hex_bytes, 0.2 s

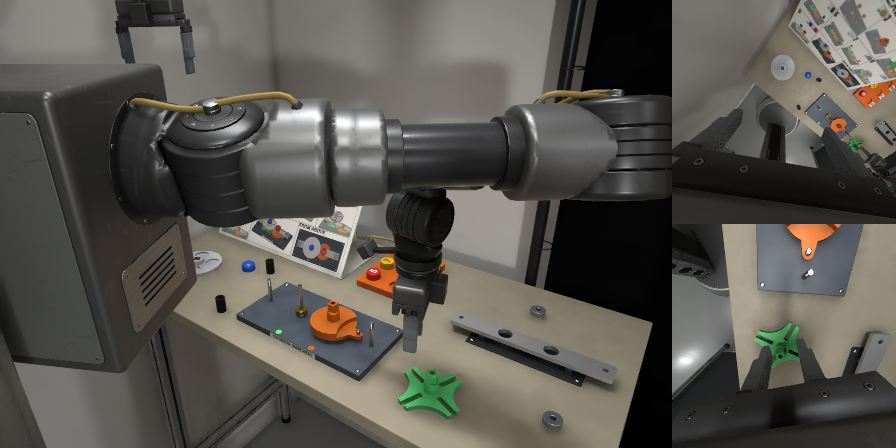R 111 490 622, 0 100 0, 34 0 94, 35. L -340 115 972, 0 100 0, 99 0 -17, 110. Base. Camera 586, -1 42 91, 100 2 0

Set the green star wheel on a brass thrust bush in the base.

6FF7848887FF801789AEE800800800800800800000800800800
